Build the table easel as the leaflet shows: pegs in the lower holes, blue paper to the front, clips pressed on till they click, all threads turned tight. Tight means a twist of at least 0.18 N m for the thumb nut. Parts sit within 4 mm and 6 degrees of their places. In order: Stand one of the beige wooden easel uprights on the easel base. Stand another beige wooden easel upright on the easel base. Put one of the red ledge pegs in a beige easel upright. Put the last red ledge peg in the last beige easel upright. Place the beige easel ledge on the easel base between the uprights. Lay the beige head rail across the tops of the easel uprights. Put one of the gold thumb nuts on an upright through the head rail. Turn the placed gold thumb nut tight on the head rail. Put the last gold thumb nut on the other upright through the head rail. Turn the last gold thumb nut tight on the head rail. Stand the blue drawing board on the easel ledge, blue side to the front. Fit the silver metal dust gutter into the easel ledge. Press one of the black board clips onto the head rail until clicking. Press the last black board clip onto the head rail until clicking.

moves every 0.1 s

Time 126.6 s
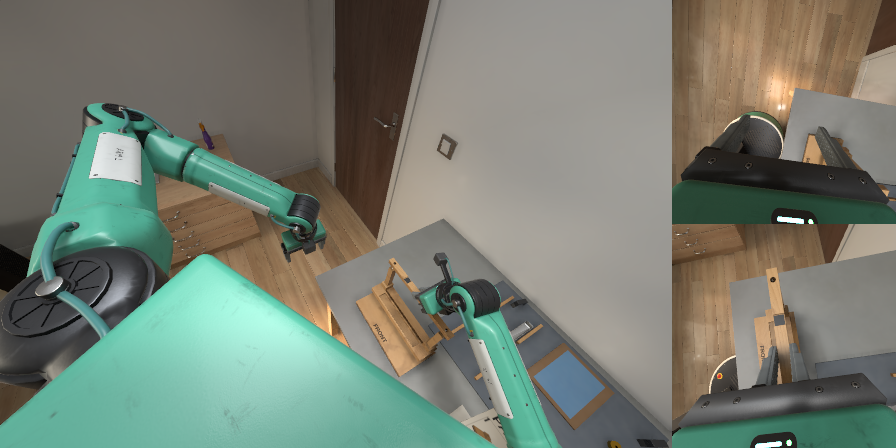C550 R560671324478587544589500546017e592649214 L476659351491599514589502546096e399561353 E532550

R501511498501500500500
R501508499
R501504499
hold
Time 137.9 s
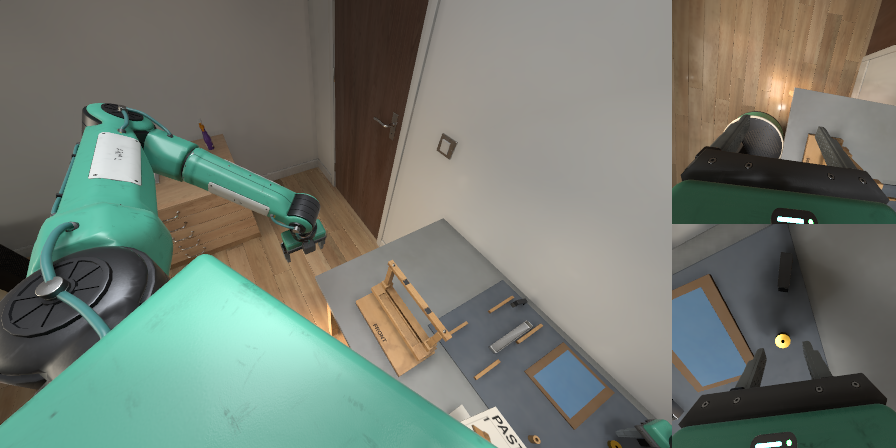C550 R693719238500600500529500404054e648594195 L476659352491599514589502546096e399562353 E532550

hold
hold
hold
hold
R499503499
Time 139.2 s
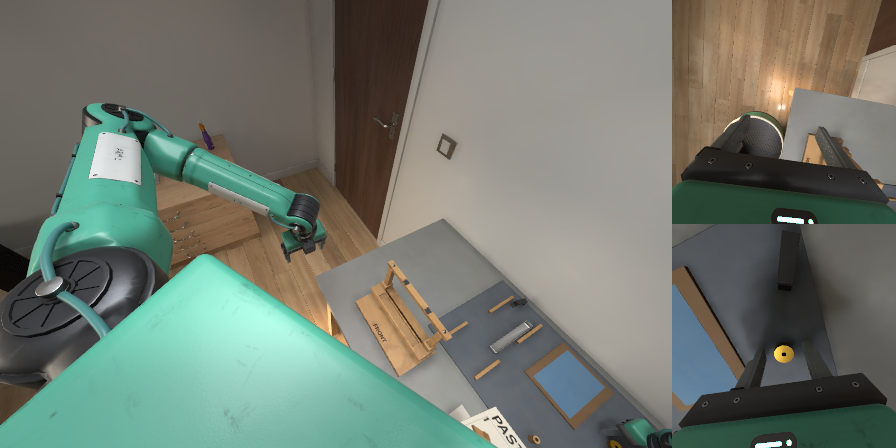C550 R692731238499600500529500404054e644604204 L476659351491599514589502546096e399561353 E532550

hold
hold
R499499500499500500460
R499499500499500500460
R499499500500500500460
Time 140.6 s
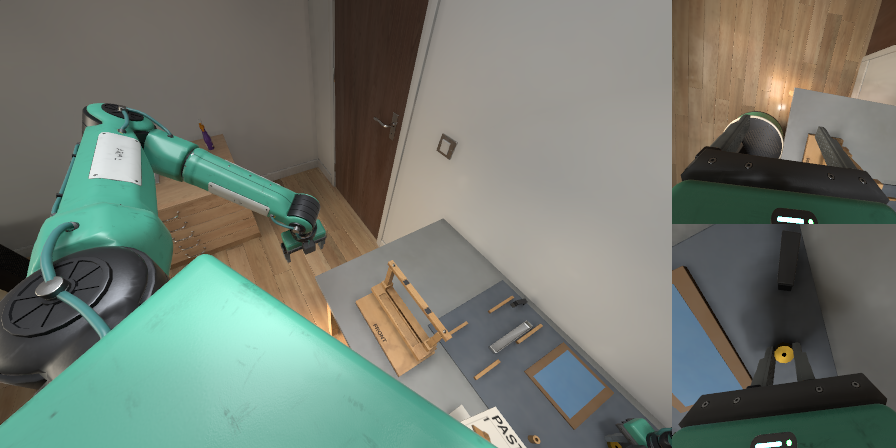C550 R692731238499600499529499404026e643604204 L476659352491599514589502546096e399561353 E532550

R498491502501500500500
R497486507502500500500
R494484516504501500500
R491485527508503500500e506488501
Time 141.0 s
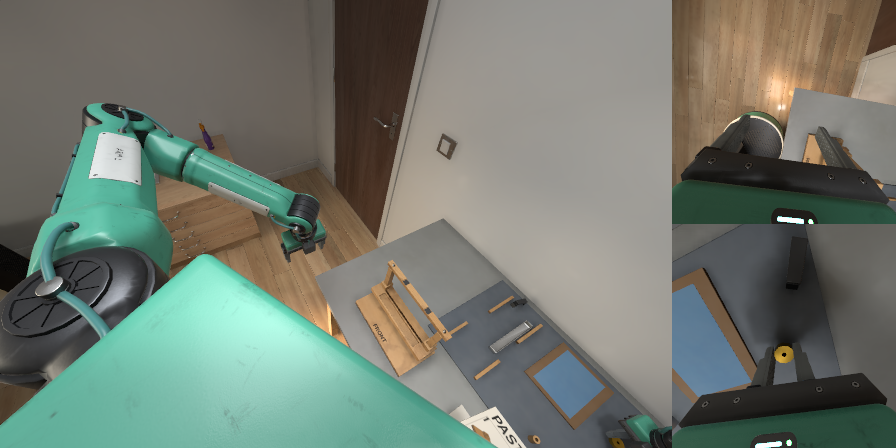C550 R691726242499600502528502404026e646599202 L476659352491599514589502546096e399561353 E532550

R488487539511504500500
R485489549513505501500
R483491553514505501500
R483491554515506501500
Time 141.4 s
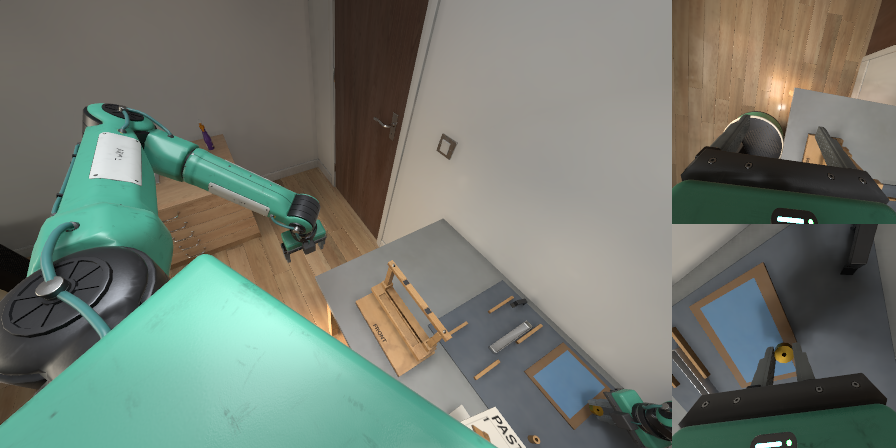C550 R686722262499598520521520404026e647597203 L476659352491599514589502546096e399562353 E532550

R483490554515507501500
R483489553514507501500
R483488552514507501500
R482487552514508501500
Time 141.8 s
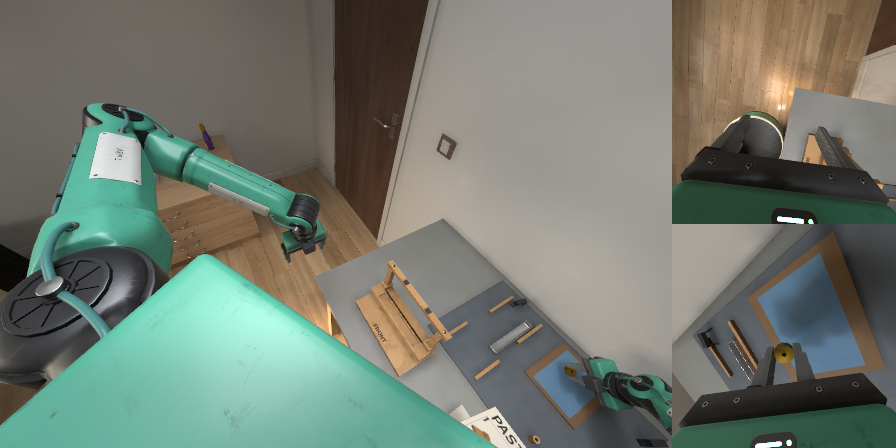C550 R678718285501592540511540409026e646600208 L476659351491599514589502546096e399562353 E532550

R482486551514509502500
R481485551515510503500
R482484550514511503500
R481483549514511503500
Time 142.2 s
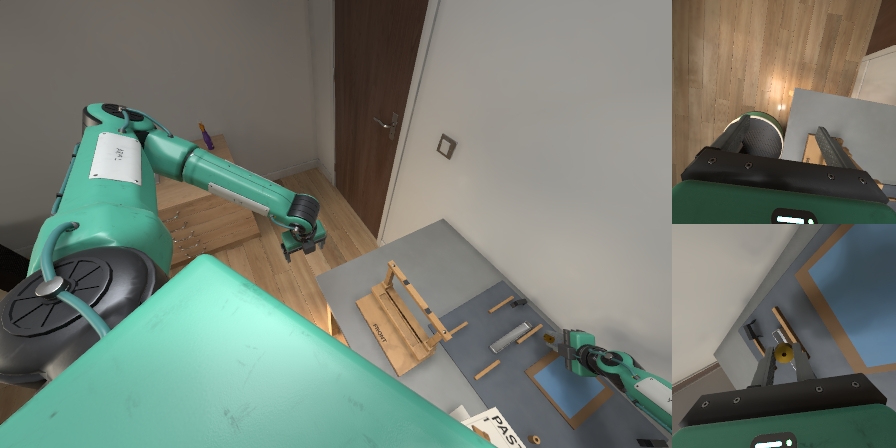C550 R671713307505581558496558419026e644602214 L476659351491599514589502546096e399562353 E532550

R482481548514511503500
R481481547513512504500
R481480545512513505500
R481480542512513505500
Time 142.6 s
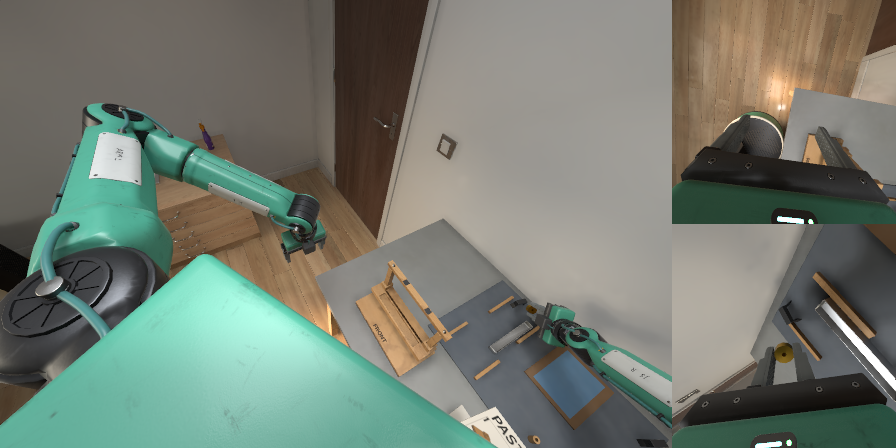C550 R664706326511571570480570432026e642600225 L476659351491599514589502546096e399562353 E532550

R481480539511513505500
R481481536510514506500
R481481534509514507500
R480482531508514508500
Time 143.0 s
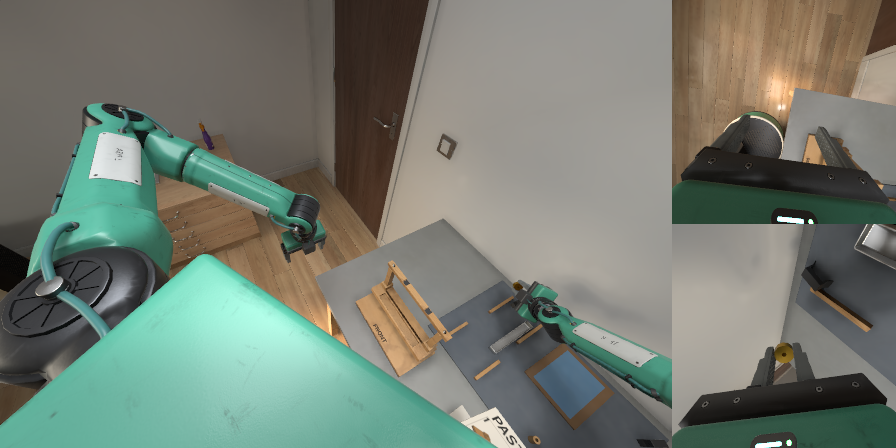C550 R655698344522560577459577452026e639596238 L476659351491599514589502546096e399562352 E532550

R479483528507515508500
R478484526507515508500e488495527
R476485524506515509500
R475485521504515510500
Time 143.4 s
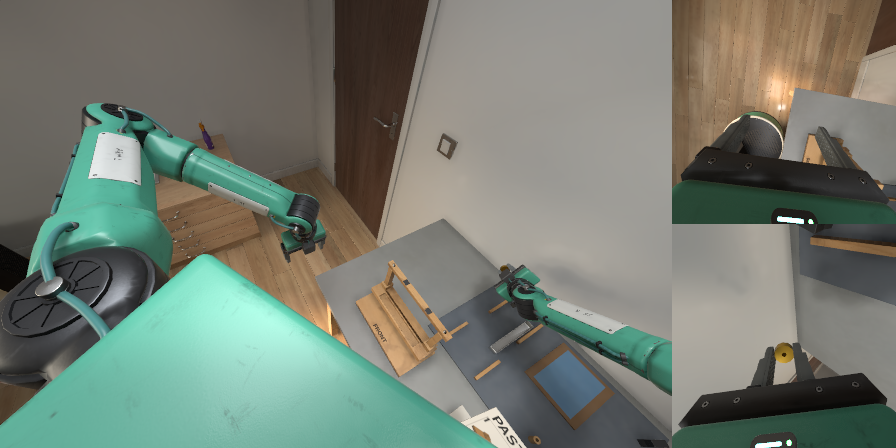C550 R646691356532556577440575471026e635594248 L476659351491599514589502546096e399561352 E532550

R474486518502514510500
R472487515502514511500e487494522
R469488513501514512500e487493522
R467488511499514512500e487493521
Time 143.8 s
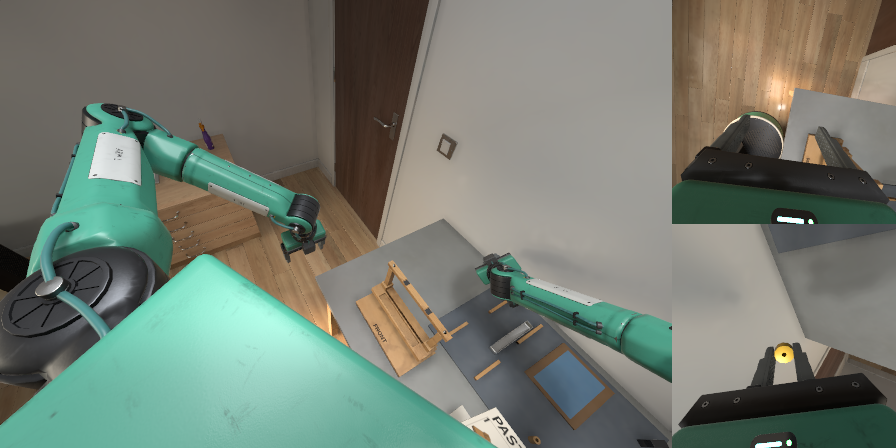C550 R634686364538560570424564487026e631591257 L476659351491599514589502546096e399561352 E532550

R464489507497513512500e487493520
R461489505496512512500e487493519
R458489503495512513500e487492518
R456489500494511513500e486494519
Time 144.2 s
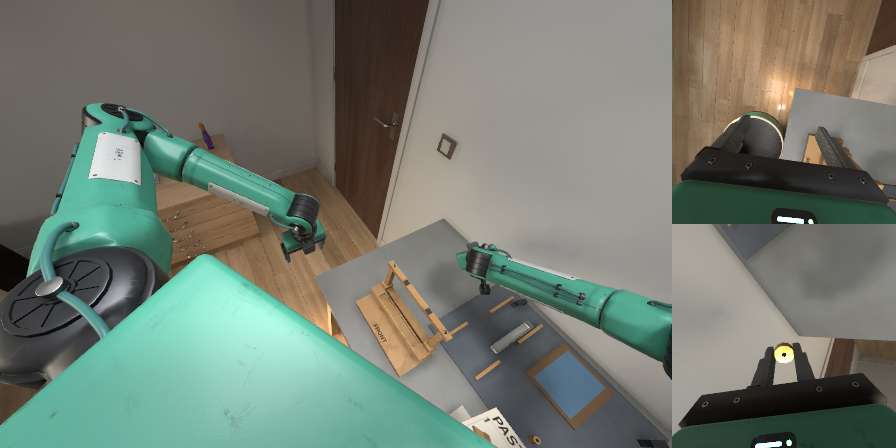C550 R617681367539571559412548500026e626587264 L476659351491599514589502546096e399561352 E532550

R454488498493510513500e486493518
R451488495491509513500
R449488492490508513500
R447486490489506512500
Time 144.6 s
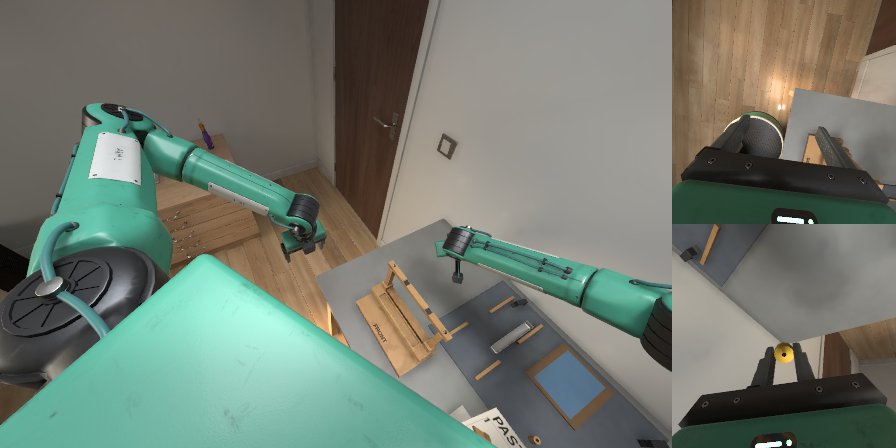C550 R596676365531584544405531507026e621584271 L476659351491599514589502546096e399561352 E532550

R448486488489505512500e486495514
R448485485488504512500e486495514
R448485483487502511500e485497513
R448485481487501510500e484498513
